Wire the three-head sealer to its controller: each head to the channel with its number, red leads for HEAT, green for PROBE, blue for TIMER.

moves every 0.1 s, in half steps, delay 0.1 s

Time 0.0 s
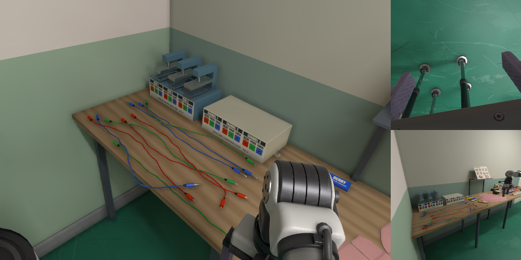C535 R535618307499600500582500443110e516572220

hold
R500496500
R500490500e500490500
R500478500e500478500
R500468500e500466500
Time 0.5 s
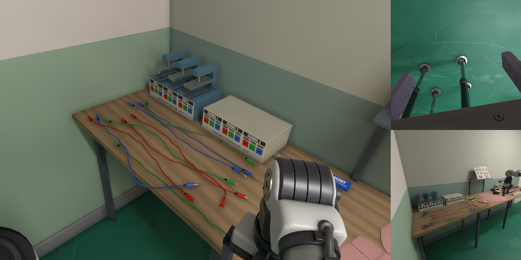C535 R535617307499600500582500443110e516571220

R500458500e500460500
R500450500e500456500
R500452500e500456500
R500454500e500456500
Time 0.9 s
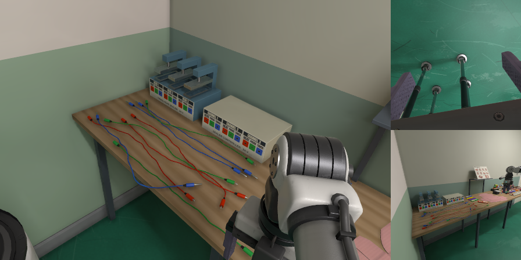C535 R534607307500600500582500443110e516563220

R500458500e500456500
R500458500e500456500
R500458500e500458500
R500456500e500458500
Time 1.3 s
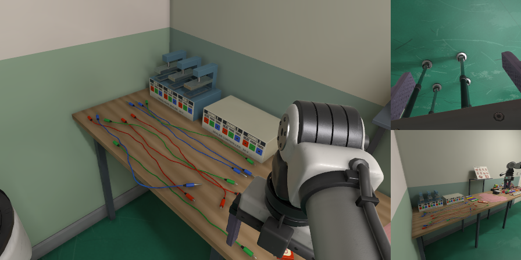C535 R534597307499600500582500443110e516553220

R500460500e500458500
R500460500e500458500
R500458500e500458500
R500456500e500458500
